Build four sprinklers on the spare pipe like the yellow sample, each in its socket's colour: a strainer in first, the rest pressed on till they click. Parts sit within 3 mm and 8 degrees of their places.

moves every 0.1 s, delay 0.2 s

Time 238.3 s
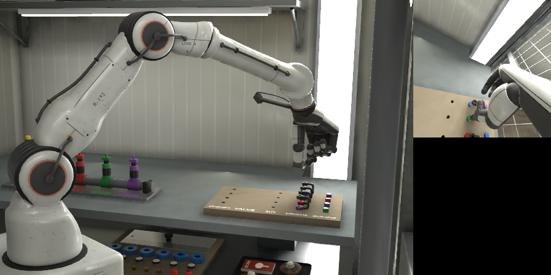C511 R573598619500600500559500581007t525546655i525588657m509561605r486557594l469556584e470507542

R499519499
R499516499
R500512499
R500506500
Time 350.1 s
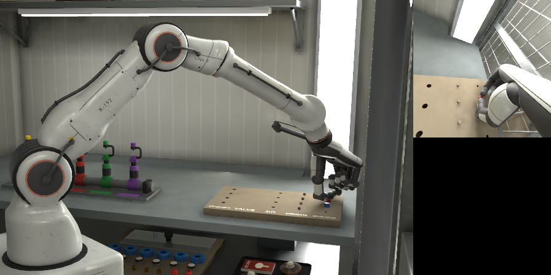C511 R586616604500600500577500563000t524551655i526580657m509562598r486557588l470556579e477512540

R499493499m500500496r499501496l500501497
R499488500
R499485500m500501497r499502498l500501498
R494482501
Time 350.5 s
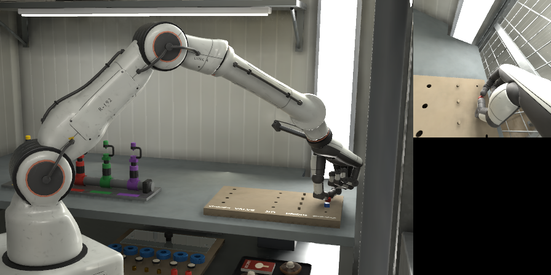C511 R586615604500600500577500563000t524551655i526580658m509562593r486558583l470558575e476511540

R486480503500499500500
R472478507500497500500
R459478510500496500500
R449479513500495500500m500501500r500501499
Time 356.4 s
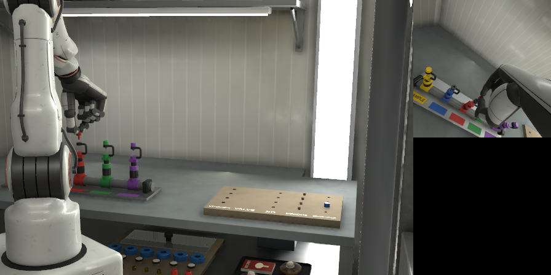C511 R407580648500600500528500596000t524552655i526581657m509563590r486561580l469560572e418485517

R501504499
R501504499
R501504499
R500503499
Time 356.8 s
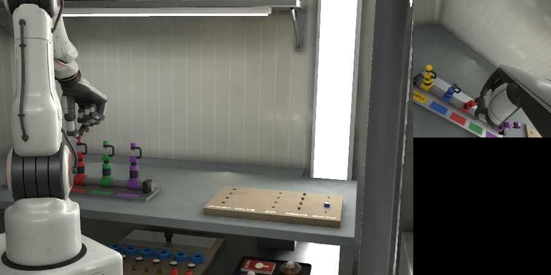C511 R407582648500600500528500596000t524552655i526581657m509563590r486561580l469560572e418485518

R500502499
R501502499
R501502499
R501502499
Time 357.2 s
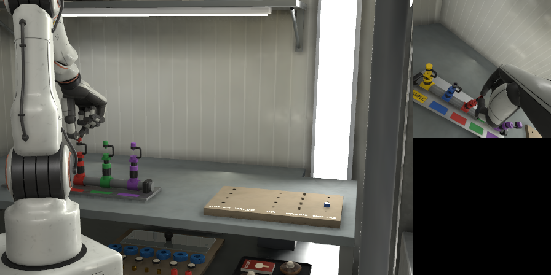C511 R407584648500600500528500596000t524552655i526581657m509563590r486561580l469560572e418485519

hold
R501501499
Rt500506498r500500501
Rt500507497i501494497
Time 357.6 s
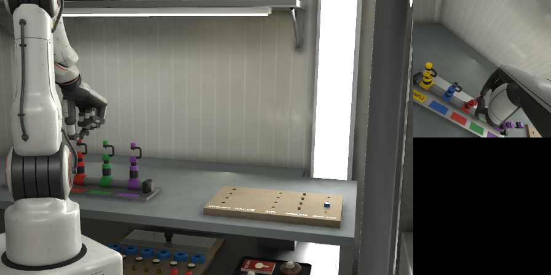C511 R407585648500600500528500596000t524551655i526581657m509563590r486561580l469560572e418485519

Ri501493497r499500500
Rt501512494i502488494m500500501r500500501l501499501
R501503498t502520490i504481489m500500502r500499501l501499502
R501504497t504529484i506473483m500500501l501499501
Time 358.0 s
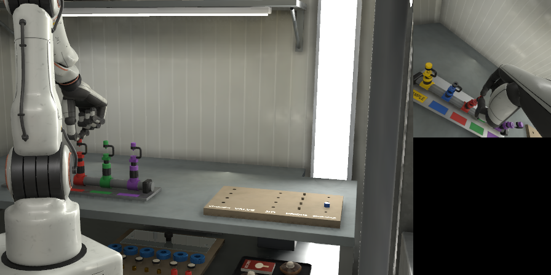C511 R407585648500600500528500596000t524551655i526580657m509563590r486561580l469559573e418485519

Rt504529483i506473482m500500499r500500499
Rr499501498l500501499
hold
Rm500501499
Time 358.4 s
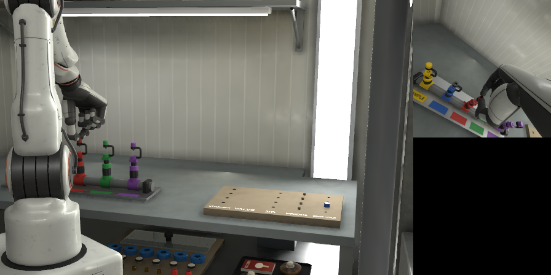C511 R407585648500600501528499596000t524552655i526581657m509563590r486560581l469559573e418485518

R501507499
R501509499
R501510498
R501512497
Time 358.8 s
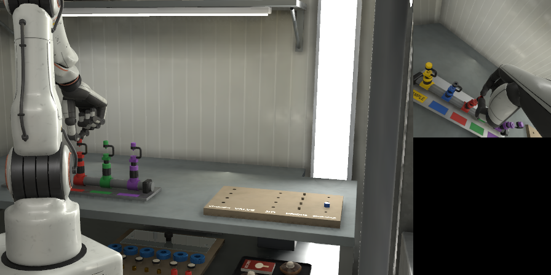C511 R407585648500600501528499596000t523552655i526581657m509564589r485561580l469559573e418485519

R501514497
R501515497
hold
R502513497
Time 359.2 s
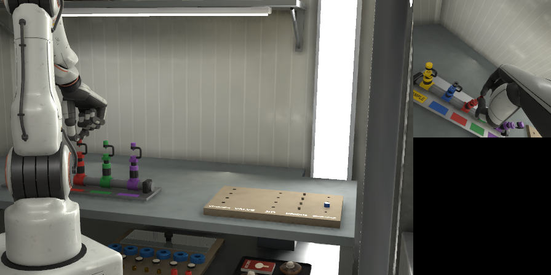C511 R407585648500600502528498596000t523552654i526581657m509564589r485561580l469559573e418485519

R502510498
R501506498
R501503499
R501501499
hold
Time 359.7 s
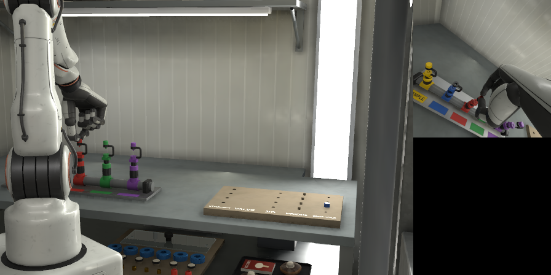C511 R407585648500600501528499596000t523552655i526581657m509564589r485561580l469559573e418485519

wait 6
R501500499t504525486i505476485
Rt502511495i502489495
Rt500499500i500501500
hold
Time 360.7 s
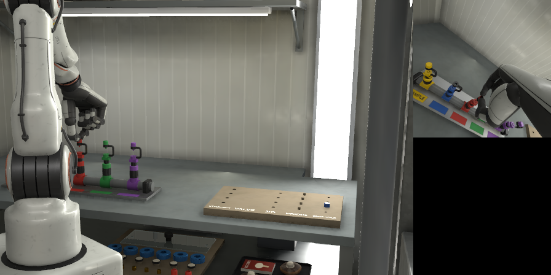C511 R407585648500600500528500596000t523552655i526580657m509564589r485561580l469559573e418485519

Rt500498500i500502500
Rt500497500i500503500
Rt500495500i499505500m500500501r500500501l500500501
Ri499505500m500499507r500498506l500500504
R500497499m500499508r500498505l501497507
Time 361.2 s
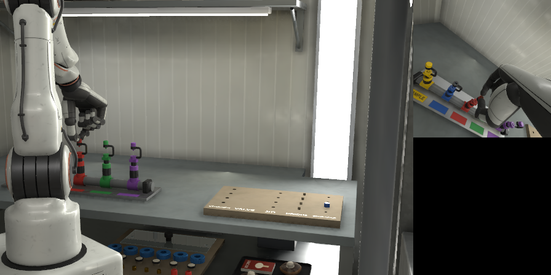C511 R408585648500600500528500596003t523549655i526583657m509564589r485561580l468559573e418485519

R500495499t501499500m500500508r501496506l502495506
R501493499m500499508r501497505l502497505
R501491499m500498506r500498504l501499504
R504484498i500500499m499499505r500500503
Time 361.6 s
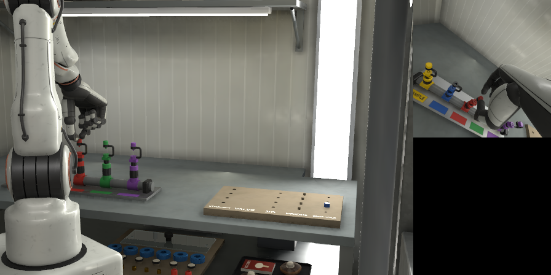C511 R407584648500600500528500596008t524545655i525588657m509563599r486557587l469555580e418485518

R510478496r500500503l500500502
R526479491r500501502l500500502
R542485486m500500501r500501502
R555496482
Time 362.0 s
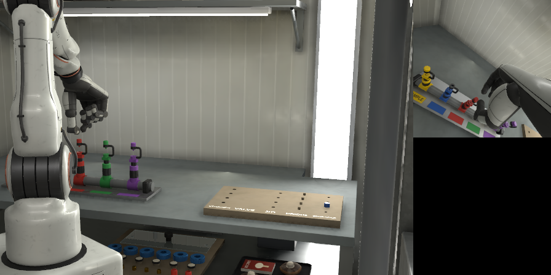C511 R411577647500600500528500596008t524545655i525588656m509562605r486556592l470555584e419485513

R560504481
R561509480
R562509480
R562510480
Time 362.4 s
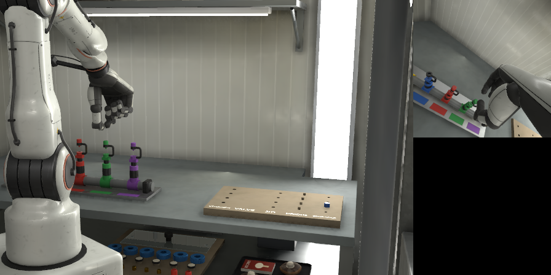C511 R435576640499600500528500596008t524545655i525588656m509561605r486557593l469555585e417485507

R561511479
R561511480
R561510480
R562510480
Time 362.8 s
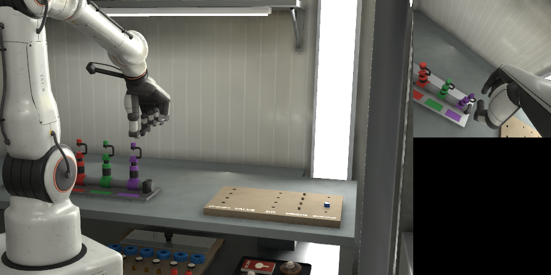C511 R462580631499600501528500596008t524545655i525588656m509561605r486557593l469555585e416485509

R562510480
R561511480
R562511480
R561511480
